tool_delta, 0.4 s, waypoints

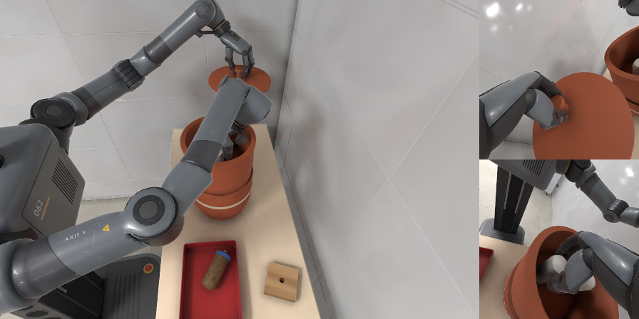R -61 580 559, 1 100 1, -95 0 32, 53, tips 16 12 123, 27 81 125, 6 81 125, -13 40 67. L 7 480 877, 9 100 -4, -91 10 40, 19, tips 17 -29 123, 25 -65 125, 6 -64 124, -14 -58 121. Camera 908, 1 74 68, 100 -2 0

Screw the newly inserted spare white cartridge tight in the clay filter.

R500500499500500500479t500512500i499488500m500487500r500500499 L501500497500500500485t505464484i498525490m500515493r500500500
